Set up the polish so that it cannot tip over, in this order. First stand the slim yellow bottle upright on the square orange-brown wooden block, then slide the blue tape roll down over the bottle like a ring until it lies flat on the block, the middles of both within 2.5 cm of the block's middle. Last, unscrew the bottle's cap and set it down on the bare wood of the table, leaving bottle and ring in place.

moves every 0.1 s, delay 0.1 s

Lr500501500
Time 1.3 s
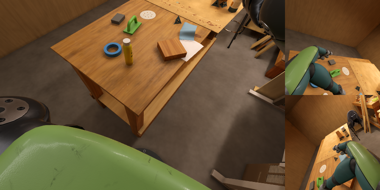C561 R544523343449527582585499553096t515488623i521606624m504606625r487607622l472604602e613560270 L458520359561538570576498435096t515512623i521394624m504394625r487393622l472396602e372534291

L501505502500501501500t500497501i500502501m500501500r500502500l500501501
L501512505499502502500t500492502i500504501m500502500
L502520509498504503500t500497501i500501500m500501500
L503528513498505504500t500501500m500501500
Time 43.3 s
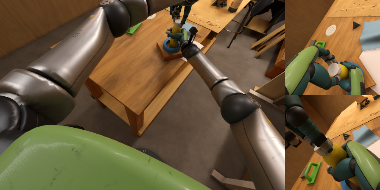C561 R538607414421517560560500580000t516536622i522551624m504546621r489545620l473559608e573581285 L548586406500600500527500404036t515479624i525428626m506427625r490457556l478458551e481548341

L500500500500545499500t500504500i499495500m500497500r500501505l500501504e457506510
L499499500500549499500r500501503l501502504e460505507
L499499500499548499500m500501500r500499505l500501504e470506504
L500500500499547499500l501501504
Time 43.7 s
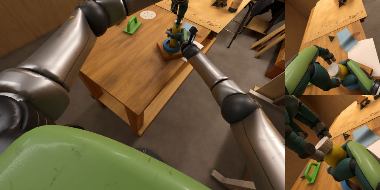C561 R538607414421517560560500580000t516536622i522551624m504546621r489545620l473559608e574581285 L548586406499600500469500405047t515484624i524422626m506423626r490459560l478460555e465550344

L500500501500546499500
L499500500500544498500r500500502
L499501500500543498500l500500501
L500501500500530499500
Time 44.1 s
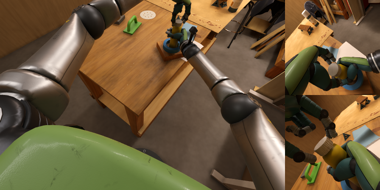C561 R538607414421517560560500580000t516536622i522551624m504546621r489545620l473559608e573581285 L548586406499600500411499454046t515484624i524422626m506423626r490459565l479461559e461553345

L501500499500513499500r500501501
hold
hold
L500500501500499501500t500499500i500502500m500501500
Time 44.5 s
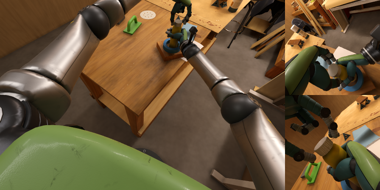C561 R538607414421517560560500580000t516536622i522551624m504546621r489545620l473559608e573581285 L548586406501600500404501472046t515484624i524422626m506423626r490460566l479461559e465554344

Lt500495500i500506500m500505500
L500500500
Lt500495500i500507500m500505500
Lt500496500i500507500m500505500
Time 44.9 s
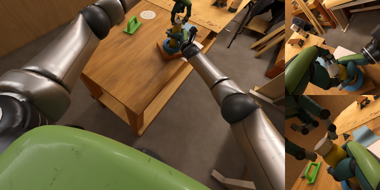C561 R538607414421517560560500580000t516536622i522551624m504546621r489545620l473559608e573581285 L548586406500600500404500472038t515480624i524428626m506427626r490460566l479461559e465553344

Lt500496500i500507500m500505500
Lt500496500i500502500m500501500
Lt501488498i499507498m500505498r500500499l500500499
Lt502476493i498513496m500511495r500500497l501500497
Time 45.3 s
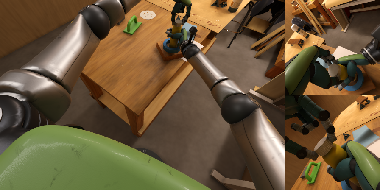C561 R538607414421517560560500580000t516536622i522551624m504546621r489545620l473559608e573581285 L548586406500600500404500472032t515478625i524432626m506430626r490460566l479461559e465553344

L500500500500498500500t503467488i497518494m500517493
L500499500500489500500r500500497
L500499500500478500500t503467488i497520494m499517494r500500497l501499497
Rt502522492r499500500l502496499 L500499500500467500500
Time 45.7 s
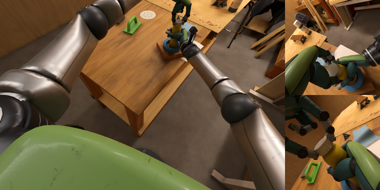C561 R538606414421517559560500580000t516536622i522551624m504546621r489545620l473559608e573581285 L548586406500600500408500460029t514476624i524432626m507431625r490460563l479461557e464554344

L500499500500461501500r500500497
L501499500500456501500t505467488r500500497l500500498
L501499500500452500500
Rr500501501l502497499 L501500500500451500500
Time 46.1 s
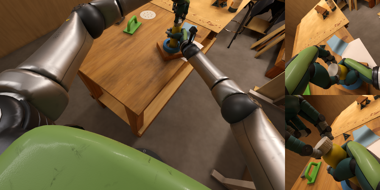C561 R538606414421517559560500580000t516537622i522551624m504546621r488545620l473559608e573581285 L548586406500600499448499414029t514476624i524433626m505431625r491460559l479460553e461553345

L500500500500451501500r500499498l500499498
L500500500500450501500
L500500499500451501500e552488486
Rr500499499l501498499 L500497499500465502500r499499499l500499499
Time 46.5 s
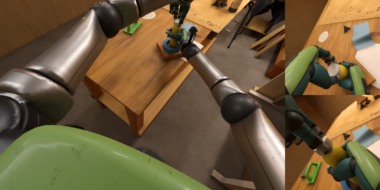C561 R538607414421517560560500580000t516537622i522551624m504546621r488546621l473559608e573581285 L548586407501600500520500402029t515476624i524433626m505431625r491459557l479459551e474550342

L500494499500485501500
L500496499
Li497519493r500498499
hold
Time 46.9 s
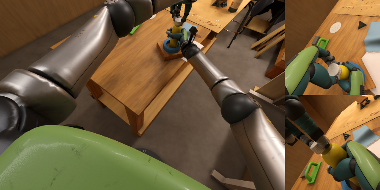C561 R538607414421517560560500580000t516537622i522551624m504546621r488546620l473559607e574581285 L548584407500600500542500409029t515476624i524433626m505431625r490459556l478459551e485547339

hold
Rt501519494i499491497 L500491500
Rt500509498i499496499l500499500 L499483498
Rt500499500i500500499l500501500 L491485489500502500500
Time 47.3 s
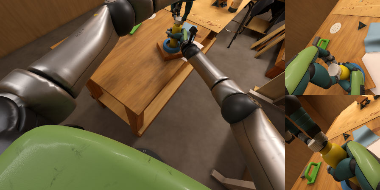C561 R538607414421517559560500580000t516536622i522552624m504546621r488546620l473559607e573581285 L548582406500600500541500409029t515476624i524433626m505432625r490457556l478458551e485546339

Ri500500499m500501500r500501500 L481493480500504500500
Rt500500499i500501499m500502500r500502500l500502500 L472502472499505500500
Rt500500499i500502500m500503500r500503500l500502500 L468510465499505500500e446513511
R500500500500501500500t500498499i500504500m500505500r500504500l500504500 L466515463499506500500e447513507
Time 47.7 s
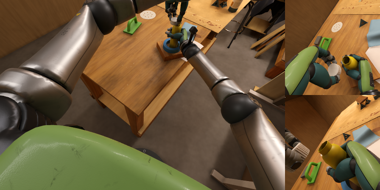C561 R538606414421517559560500580002t516533623i522553624m504547621r488547620l472560607e573581285 L541579398500600500537500407029t515476624i524433626m505432625r490457556l478458551e471548343

Rt500489501i500515501m499516502r499512501l499508501 L465518463499507500500
Rt500480502i501524501m500522504r499523502l501514501 L468524465499507500500
Rt500475502i499522501m500525504r500525502l498520502 L471531468499507501500
Rt499478501i499520500m500523502r501526501l500519501 L475539473499507501500
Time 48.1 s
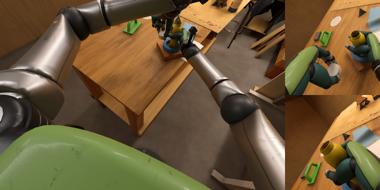C561 R538606414422517560561500579034t516520624i522572625m504566624r487564621l472572609e573582285 L525589381500600501526501403028t515476624i524433626m505432625r490457556l478458551e449555345

Rt499482500i499516500m500518501r501518501l500520498 L480545479499507500500e470519493
Rt499485500i500517500m500520500r500520500l501517495 L485549484499507500500e476518492
R501500499t500489500m500517500r500517499l501512495 L489549488499506500500e482519492
R507500495i500508500r500513499l501505498 L491547491500505500500e487519492
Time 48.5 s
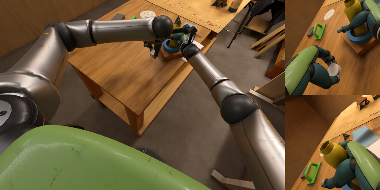C561 R538606414422517560561500579081t515496624i521593625m504591625r487590623l471597606e573582285 L517609372500600500516500401028t515476624i524433626m505432625r490457556l478458551e436563342

R514499490t500499500 L493544493500504500500e491517493
R522498484t500501500 L496536495
R527497479t500502500 L498526498500501500500
R533497474500499499500 L499518499
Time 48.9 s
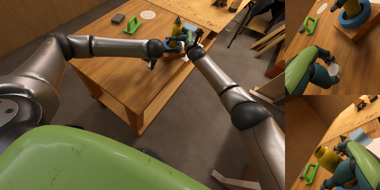C561 R545606409422517560561500579090t515494624i521599625m504599625r488599622l472599605e582585280 L515626370500600500511500401028t515476624i524433626m505432625r490457556l478458551e431571339

R537494471499499498500 L500512499
R536490469496499496500 L500508499
R534485468494499492500 L500506500
R530481469492499489500e550451480
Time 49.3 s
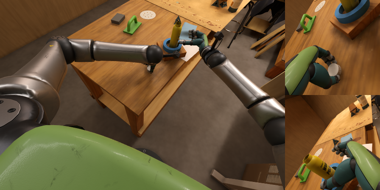C561 R561602396423523559561500579089t515495624i521599625m504599625r488600622l472599605e602585268 L514632369500600500511500401028t515476624i524433626m505432625r490457556l478458551e431574338

R526479472490499487500e543437486
R523478474489499486500 L500500500
R521479475489499487500
R519483479491499488500
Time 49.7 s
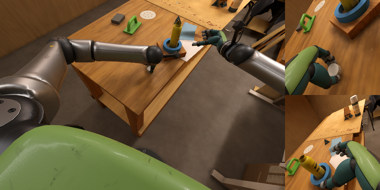C561 R572594383429546554560500580089t515495624i521599625m504599625r488600622l472599605e621562261 L515632369500600500511500401028t515476624i524433626m505432625r490457556l478458551e431574338

R515486483492499490500
R511488488494500493500
R508491491496500495500e501472497
hold
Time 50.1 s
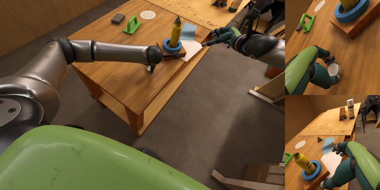C561 R579589376436560548560500580089t515495624i521599625m504599625r488600622l472599605e626542257 L515632369500600500511500401028t515476624i524433626m505432625r490457556l478458551e432574338

hold
hold
hold
Lt503474492i498515496m501512496
Lt501491498i499505499m500504499
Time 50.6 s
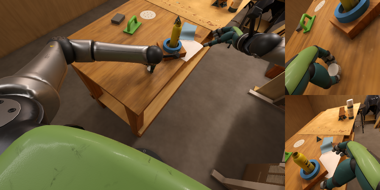C561 R579589376437561548560500580089t515495624i521599625m504599625r488600622l472599605e626538256 L515632369500600500511500401028t515476624i524433626m505432625r490457556l478458551e431574338

L500500500500501500500t500501500i500499500m500499500
Lt500501500i500499500m499499500
L500496500t500501500i500498500m500498500
L500491500t500502500i500498500m500498500
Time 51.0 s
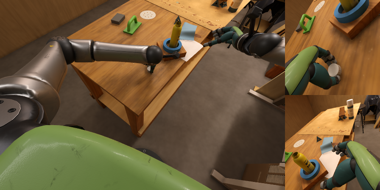C561 R579589376437561548560500580089t515495624i521599625m504599625r488600622l472599605e626538256 L515632369500600500510500400033t515479625i524431626m505430626r490457556l478458551e431574338

L500487500t500505500i499494500m500495500r500501501l500501501
L499483500500499499500t500509499i499489499m500489499r500501502l501503503
L496476498500499496500t500509500i499488500m501489500r500502506l500501504e490488501
L492471496501499493500m501493500r500501504l500501503e480486499
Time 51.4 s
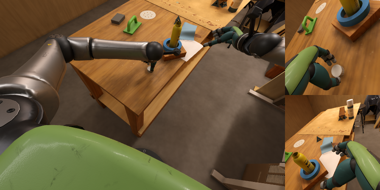C561 R579589376437561548560500580089t515495624i521599625m504599625r488600622l472599605e626538256 L514627369501600500510500401043t515483624i524425626m505425625r490458557l478460552e431572338

L486470493502500488500i500497500l500499504
L482473490502500484500r500502503l501501504
L479477489501500483500r500502503
L479479490501500482500r500501503l501501503
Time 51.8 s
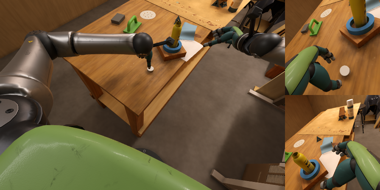C561 R579589376437561548560500580089t515495624i521599625m504599625r488600622l472599605e626538256 L509614366518598503511501401056t515489625i523418626m506418625r490459561l478460557e417567335

L480481490502500482500r500500502l500500502
L481482490502500483500t500499500
L483484491502500485500r500499502
L486486493501500487500
